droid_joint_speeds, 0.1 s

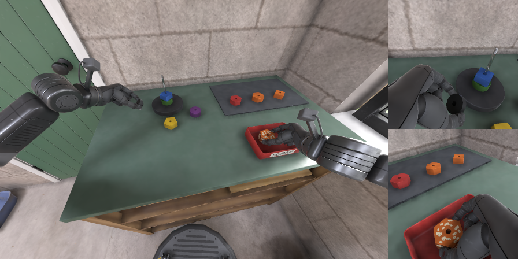R joints 96 81 -92 140 -142 66 -54, 465 -261 29, 40 47 -79, 76 -65 0, 29, tips 15 16 124, 15 75 125, 6 45 63, -10 42 56, -22 42 51. L joints 68 65 -44 114 65 -60 79, 563 237 97, 22 -63 -74, -94 -33 0, 18, tips 14 -24 124, 15 -68 125, 6 -45 63, -10 -43 56, -22 -42 51. Torso joints 184. Base. Head 2 39. Camera 158 3 403, 66 3 -75, 3 -100 -1

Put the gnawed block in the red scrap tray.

[-0.04, 0.00, -0.02, 0.00, -0.06, -0.02, 0.03, 0.85, 0.000, 0.000, 0.000, 0.000, 0.000, 0.000, 0.000, 0.000, 0.000, 0.000, 0.000, 0.000, 0.000, 0.000, 0.000, 0.00, 0.00, 0.00, 0.00, 0.00, 0.00, 0.00, 0.97, 0.000, 0.000, 0.000, 0.000, 0.000, 0.000, 0.000, 0.000, 0.000, 0.000, 0.000, 0.000, 0.000, 0.000, 0.000, 0.000, 0.000, 0.000, 0.00, 0.00, 0.00]
